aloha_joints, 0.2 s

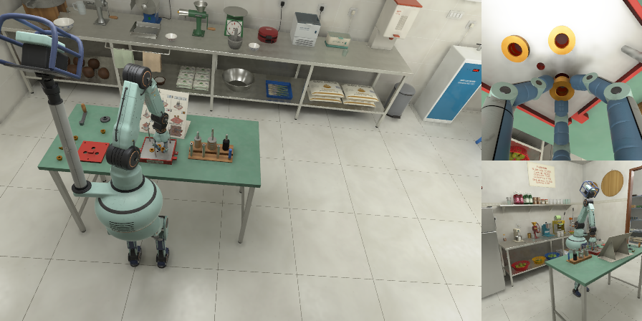R joints 20 23 135 11 15 52, 301 -121 54, 0 0 -100, 12 -99 0, 23, tips 0 -20 146, 17 10 146, -17 9 146. Torso joints 279. Base. Camera -1055 -401 1437, 68 -11 -73, -3 -99 11
[0.357, 0.401, 2.354, 0.190, 0.264, 0.913, 0.16, 0.000, -0.020, 0.146, 0.017, 0.010, 0.146, -0.017, 0.009, 0.146, 0.279, 0.000, 0.000, 0.000]

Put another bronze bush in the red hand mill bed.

[0.357, 0.415, 2.354, 0.201, 0.249, 0.902, 0.06, 0.000, -0.003, 0.139, -0.001, -0.003, 0.135, 0.002, -0.001, 0.135, 0.279, 0.000, 0.000, 0.000]
